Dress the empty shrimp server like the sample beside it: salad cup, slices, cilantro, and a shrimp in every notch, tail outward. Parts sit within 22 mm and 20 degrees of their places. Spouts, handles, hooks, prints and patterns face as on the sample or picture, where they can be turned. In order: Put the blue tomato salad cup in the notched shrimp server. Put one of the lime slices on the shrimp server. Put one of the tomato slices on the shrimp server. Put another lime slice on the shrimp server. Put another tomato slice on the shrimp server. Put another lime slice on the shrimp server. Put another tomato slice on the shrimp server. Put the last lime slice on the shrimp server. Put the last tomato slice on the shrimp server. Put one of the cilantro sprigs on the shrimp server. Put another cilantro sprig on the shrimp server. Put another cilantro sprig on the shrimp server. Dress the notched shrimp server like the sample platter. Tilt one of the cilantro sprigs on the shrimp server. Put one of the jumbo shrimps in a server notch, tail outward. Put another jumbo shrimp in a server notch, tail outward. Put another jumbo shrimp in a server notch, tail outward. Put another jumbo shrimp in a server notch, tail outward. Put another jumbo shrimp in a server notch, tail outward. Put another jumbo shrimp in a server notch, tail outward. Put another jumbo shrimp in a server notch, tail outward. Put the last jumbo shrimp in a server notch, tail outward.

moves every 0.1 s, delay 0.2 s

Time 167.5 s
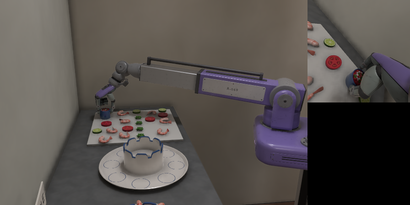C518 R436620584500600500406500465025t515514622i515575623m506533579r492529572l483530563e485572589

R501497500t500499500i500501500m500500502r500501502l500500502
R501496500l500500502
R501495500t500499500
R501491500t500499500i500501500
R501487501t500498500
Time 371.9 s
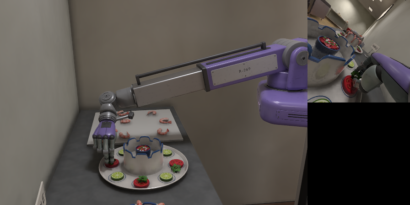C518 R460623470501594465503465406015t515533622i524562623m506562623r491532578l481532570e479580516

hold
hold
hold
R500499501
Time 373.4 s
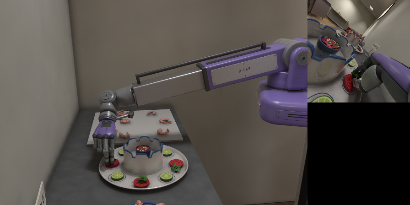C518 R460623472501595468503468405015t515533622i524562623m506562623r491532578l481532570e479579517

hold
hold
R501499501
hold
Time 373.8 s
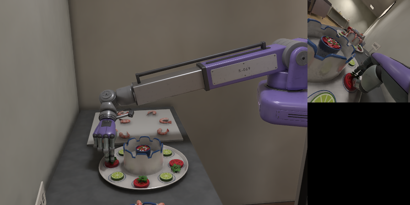C518 R460623473501595468503468405015t515533622i524562623m506562623r491532578l481532570e479579518

hold
hold
hold
R501498502502500500500t500497500i500504500m500503500
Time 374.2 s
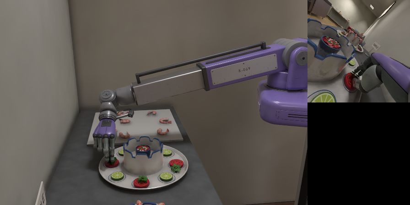C518 R460623473501595468503468405015t515533622i524562623m506562623r491532578l481532570e479579518

R501497503504500500500t500493500i500507500m500507500
R501495504505500500500t500490500i500511500m500510500
R501494505505500500500i500509500m500508500
R501493506505500501500i500505499
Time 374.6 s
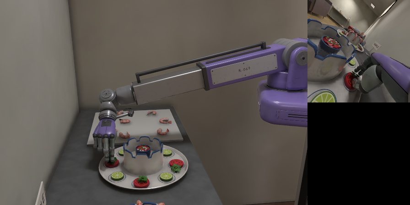C518 R460622474501596472503472404027t515527622i524569624m506569623r491532578l481532570e479577517

R501492506505500501500
R501491507504500500500
R501491507504500500500
R501489508503500500500
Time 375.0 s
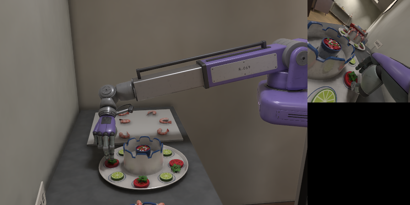C518 R460620476501597478503478403036t515522622i524573623m506573623r491532578l481532570e480572517

R501488508503500500500
R501486507503500500500
R501487504503500500500
R501491502
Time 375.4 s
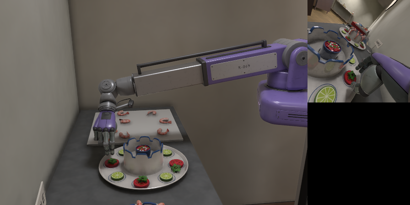C518 R459617479501598482503482402036t515522622i524573623m506573623r491532578l481532570e480567518

R501495501
hold
hold
hold
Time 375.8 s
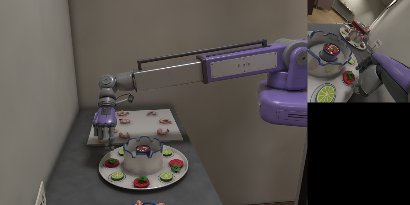C518 R459614479501599484503484401036t515522622i524573623m506573623r491532578l481532570e480565517

R501488501500503500500t500498500i500501500m500502500
R503477500500508500500
R512473498500518500500
R523476494500527500500
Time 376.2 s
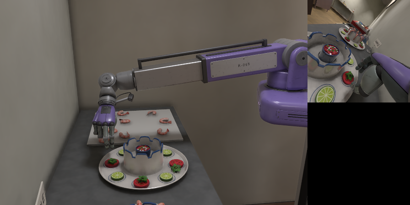C518 R460610480500599484499484401038t515521622i524574623m506574623r491532578l481532570e481562518

R531483492499534499500
R533490491499537499500
R531494490499538500500
R528497490499538500500
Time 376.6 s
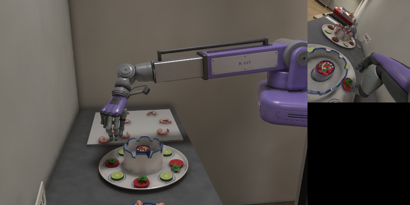C518 R471603476494599485453484413039t515521622i524574623m506575623r491532578l481532570e505556514

R525498490499538500500
R523499489499538500500
R522499488499538500500
R521500487499538500500
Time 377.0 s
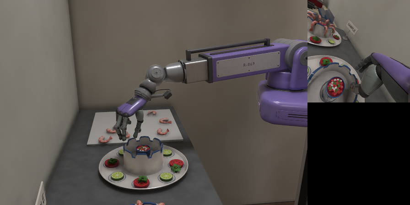C518 R479603473489599488419484443039t515520622i524574623m506575623r491532578l481532570e529555504

R521499487499538500500
R522499487500538500500
R524499489500538500500
R526500490500538501500
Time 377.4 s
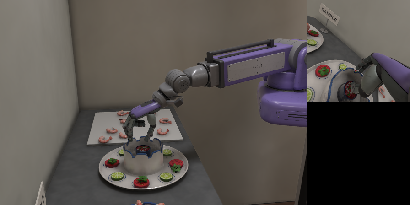C518 R488603467484599494401484496039t515520622i524574623m506575623r491532578l481532570e545555489

R529500492500539501500
R531500494500539501500
R532501496500539500500
R534503496500539500500
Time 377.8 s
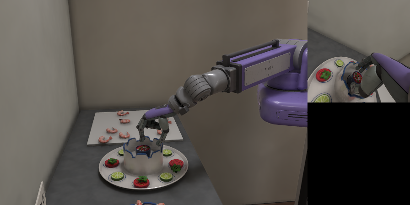C518 R498603464481598500410483540039t515520622i524574623m506575623r491532578l481532570e554555472

R533506496501539500500
R532510496501539499500
R527517496501538499500
R520524497501536499500
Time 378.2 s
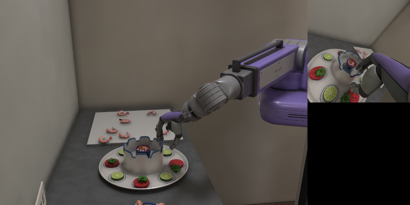C518 R511605463482598509442482580039t515520622i524574623m506575623r491532578l481532570e557558457

R511528499501532499500
R505528500500528499500
R501525500500521499500
R500519500500515499500
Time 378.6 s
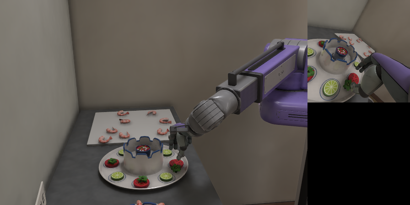C518 R517615462487598516481482597039t515520622i524574623m506575623r491532578l481532570e549566447

R500511501500508499500
hold
R500500501
hold
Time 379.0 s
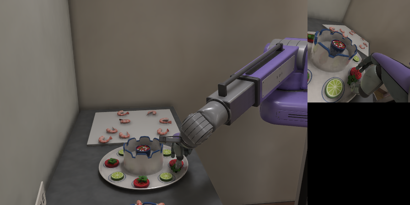C518 R517620462490598517495482598039t515520622i524574623m506575623r491532578l481532570e544571445

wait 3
R500499501
hold
hold
R499505501
R499511501501500500500
R499513501
R500511501
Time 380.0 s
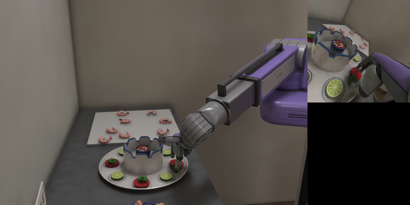C518 R516622463490598518495482598039t515520622i524574623m506575623r491532578l481532570e544573444

hold
hold
R500499501
hold
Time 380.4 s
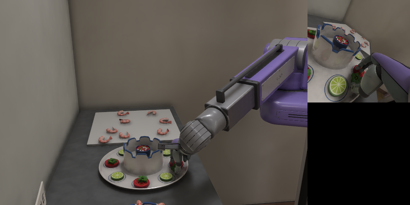C518 R516625463490598518495481598039t515520622i524574623m506575623r491532578l481532570e544576444

hold
R500500502502500500500t500504500i500498500m500496500
R501500503503500500500t500505500i500495500m500495500
R501500503503500500500t500505500i500492500m500495500
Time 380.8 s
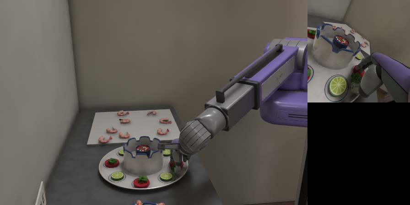C518 R516625463490598518495481598039t515521622i524574623m506575623r491532578l481532570e543576444

R501499503503500500500t500504500i500497500m500495500
R500499502504500500500t500504500i500497500m500495500
R500500502504500500500t500504500i500497500
R501500502504500501500t500501499i499500500m500499499l501500500
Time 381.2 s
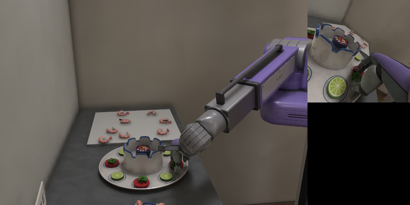C518 R516625464490597523495476597026t515527622i524568623m506568623r491532578l481532570e543577443

R501499502504500501500t500501499i500499500m500499499r500499498l501500499
R501499502t500501500i500499500m500499500r500499500l501500500
Rt500501500i501500500r500500499
Ri500501500r500500498l501500499
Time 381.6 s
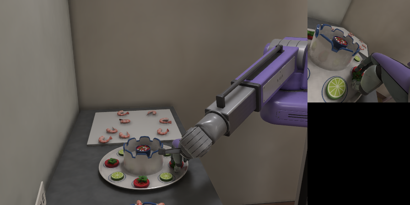C518 R516625464489595528495471596022t515529621i524567623m506566622r491531577l482532570e544579442

Rt500501500i500501500
Rr500499497l501500498
hold
Ri500499500
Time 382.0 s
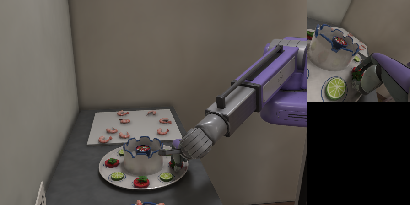C518 R516626464489595528495471596022t515530621i524567623m506565623r491531576l482532569e544579442

Ri500498500m500501500r500501502l500501503
R500499500t499503500i500497500m500497500
R500499499501500500500i500497500m500495500
R501499499502500500500t500503500i500497500
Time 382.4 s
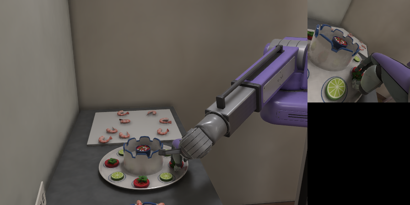C518 R516625464489595528495471596020t515530621i524565623m506565623r491531577l482532569e544579442

R501500499502500500500t500503501i500497500m500495500
R501500499502501500500t500503501i500496500m500495500
R500499498502500500500t500504500m500495500
R500499498503500500500t500499500i500496499m500495500
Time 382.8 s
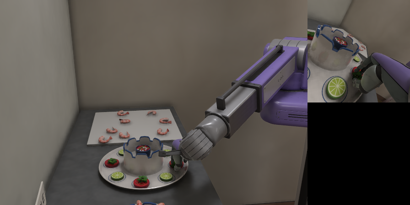C518 R516625464489595531495469595012t515534622i524562623m506559623r491532578l482532570e543580440

R500500498503500500500i500495499m500494500
R501500498503500500500m500500499
R501500498503500500500i500499500
Ri500498499
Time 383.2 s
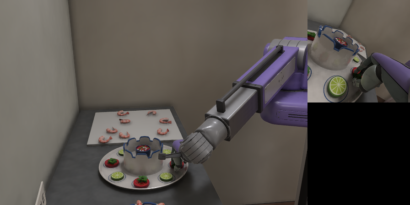C518 R516625463490593534495465594008t515533623i524557622m507555624r491532578l482532570e543581438

R500500500501500500500t500503499i500497499m499500500
Rt500504499i500499500m500498500r500499499l501500499
Rr500499497
Rl501500498
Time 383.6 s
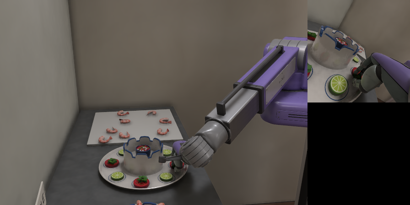C518 R516625462490592537495463593008t515533622i524555621m506556623r491532578l482532570e543582437

Ri499498499r500499497
Rl501500499
hold
hold
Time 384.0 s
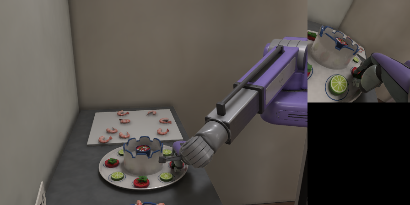C518 R516625462490592537495463593007t515534622i524556621m507556623r492531576l482532568e543582437

R500491502500498500500
R501484505500496500500
R501483513500494500500
R502487521500493501500i500499500
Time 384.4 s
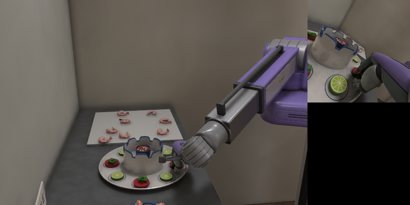C518 R516623463489592537493463592007t515534622i523555621m507556623r492530575l482532567e544580438

R502494526500493501500
R502501525500493500500
R501507518500495500500
R500509511500496500500
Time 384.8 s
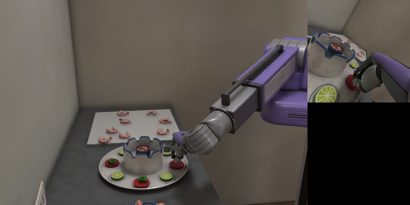C518 R517620470485592535485463592007t515534622i524556621m507556623r492530575l482532567e549577447

R500507505
hold
hold
hold
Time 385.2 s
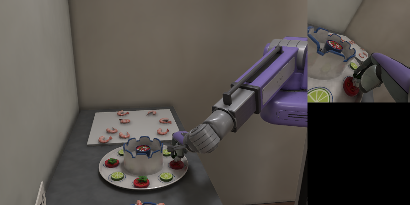C518 R517623474484592535481463591007t515534622i524556621m507556623r492530575l482532567e551580450

R501499499499500500500t500501500i500499500m500499500
R501500498497500499500t500499500i500501500m500499500r500499500
R501500497495500498500m500501500r500500499
R501499498494500498500i500501500r500501500
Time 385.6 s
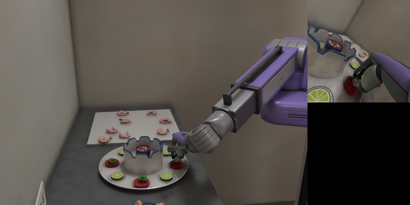C518 R517623473484593533481464591008t515533622i524556621m507556623r492530575l482532567e551579450

R501497497494500498500t500499500i500501500m500502500r500501500
R501497497495501497500t500498500i500502500m500502500
R501496497496501497500t500495500i501507501m500505500l500500501
R501495496496500497500t500493500i501513501m500512500r500500501l500500502
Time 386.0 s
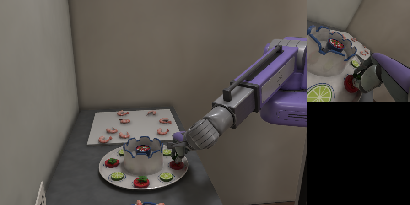C518 R517623472488596526480472594012t515531622i524558622m507558623r492531576l482532567e550576451

R501494495496500497500t500491500i500516501m500514500
R501493495496500498500m500511500r500500501l500501502
R501492495497501498500r500500501l500501502
R501491494497501498500i500501500
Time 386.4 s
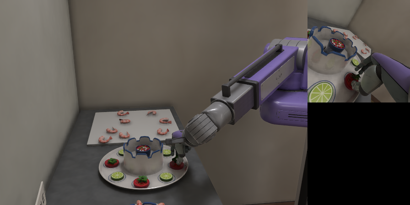C518 R517621470491597521480477595034t515523622i524573623m507571623r492531577l482532569e549572451

R501490494497500498500i500499500
R502489494497500497500
R502487495497500497500
R501487496
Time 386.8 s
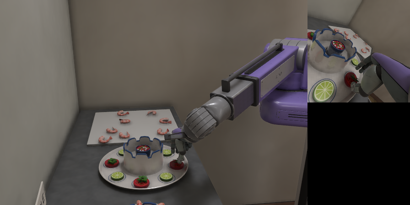C518 R518617467494598518479482596037t515522622i524574623m507573623r492531578l482532570e548568450

R500491499499500499500
hold
hold
hold
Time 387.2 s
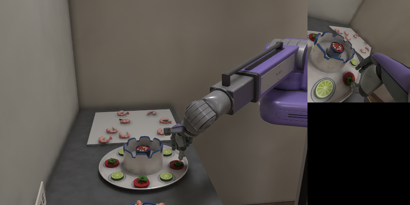C518 R518614466496599516479484596037t515522622i524574623m507573623r492531578l482533570e547564449

hold
R501506503496498499500t500498500i500502500m500502500
R501513505492496498500
R501519506489494497500i500501500
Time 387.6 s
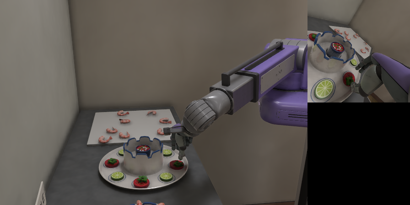C518 R518615466497599514479485597037t515521622i524574623m507573623r492531578l482533570e547565450

R500520506489494497500
R500517504493496498500
R500514503
R500508504
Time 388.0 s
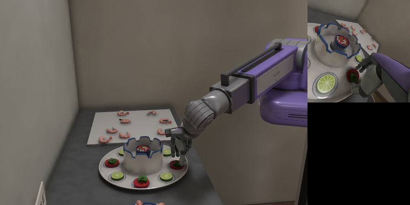C518 R518622467500600502471498596040t515520622i524575623m507575623r492531578l482533570e548567458

R499502506
R498499508
R498499509
R498500509
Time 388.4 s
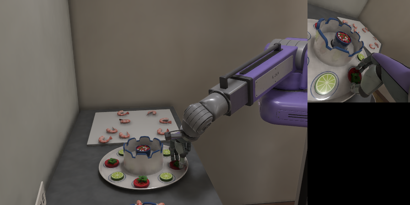C518 R518624469500600501471499596040t515520622i524575623m507575623r492531578l482533570e548569459

R499499508
R500498504
R501497499
R501493496
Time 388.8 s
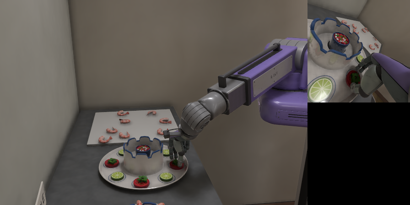C518 R517624471500600501471499596040t515520622i524575623m507575623r492531578l482533570e548569462

R501488496
R501483497
R502480498
R501481499
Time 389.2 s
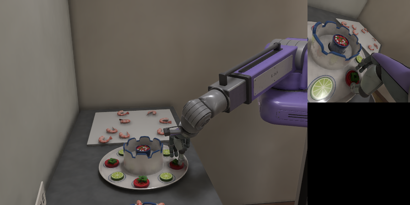C518 R518619470500600501471499596040t515520622i524575623m507575623r492531578l482533570e548566460

R501484500
hold
hold
R500499501
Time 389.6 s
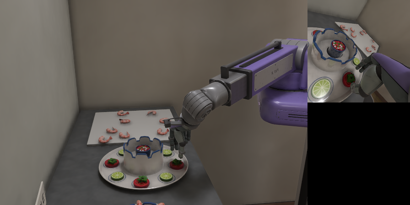C518 R518614469500600501471499596040t515520622i524575623m507575623r492531578l482533570e548561460

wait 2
Ri499502500
Rt500493501i498509500m499491496
Rt500483502i495519499m498476487
Rt500476500i495524496m499469477
Rt501478499i495520496m501472470
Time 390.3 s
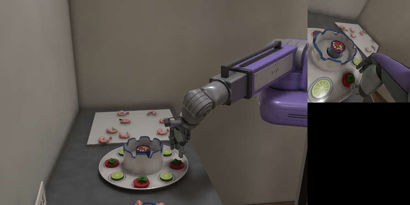C518 R518614469500600501471499596046t514513623i522584623m505565619r492531578l482533570e548561460

Rt501485498i496511497m501485480
Rm501493487
Rt500497499m500497493
hold
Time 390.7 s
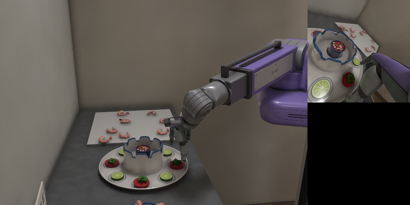C518 R518614469500600501471499596065t515491622i516603619m506538590r492531578l482533570e548561460

R500495504t500503500i500497501m500499498
R499488511t500507500i500494502
R496486526500501500500t500510500i500491502
R493491544500503500500t499511500i499490502
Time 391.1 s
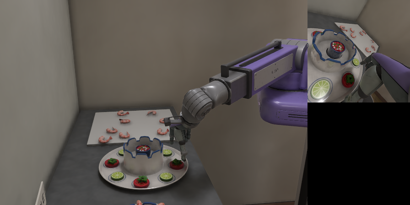C518 R518613471500600501471499596060t515493622i516600620m506536587r492531578l482533570e548559461

R491498558500505500500t500509497i499491498
R490502565500506500500t500511489i499491493
R490505568500507501500t500510487i500491488
R489506569500508501500t500509488i501490486
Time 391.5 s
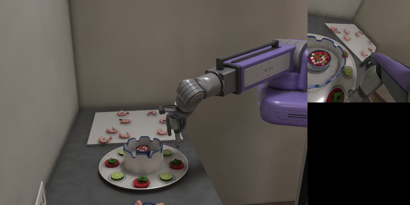C518 R514611490501600501477500597040t515507619i515588619m506536587r492531578l482533570e545557478

R489506568501508500500t501508492i502490490
R489505569501509500500t502509495i502490495
R489506569501509501500t502510497i502490499
R490506569500510501500t501506498i501495500
